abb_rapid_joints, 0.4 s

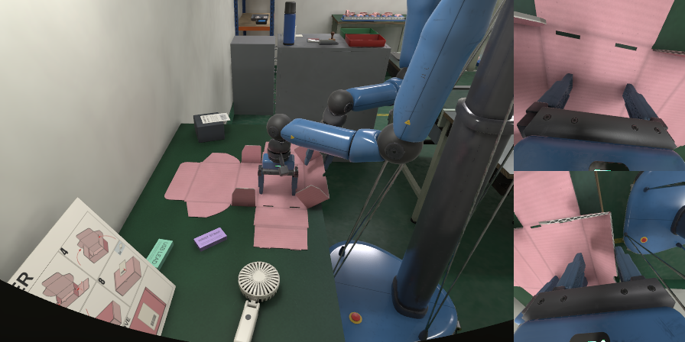R joints -46 -16 110 -7 -84 -54, 305 -22 56, 22 4 -98, -96 -18 -22, 57. L joints -18 0 89 0 -89 -61, 412 106 15, 0 0 -100, 98 18 0, 93. Torso joints 761. Base. Camera 257 919 648, 22 -80 -56, -97 -26 -1
T_ROB_R: MoveAbsJ [-46.1,-15.7,110.1,-7.3,-84.0,-54.3], vmax, fine, tool0;
T_ROB_R: g_MoveTo 56.6;
T_ROB_L: MoveAbsJ [-18.3,-0.3,88.9,0.0,-88.7,-61.4], vmax, fine, tool0;
T_ROB_L: g_MoveTo 92.8;
Set_torso [761.3];
Set_base [0.0,0.0,0.0];

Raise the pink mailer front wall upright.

T_ROB_R: MoveAbsJ [-39.9,-8.6,107.1,-2.9,-93.2,-60.9], vmax, fine, tool0;
T_ROB_R: g_MoveTo 27.9;
T_ROB_L: MoveAbsJ [-18.2,-0.1,86.9,-0.1,-87.0,-61.6], vmax, fine, tool0;
Set_torso [760.4];
Set_base [0.1,0.0,0.0];
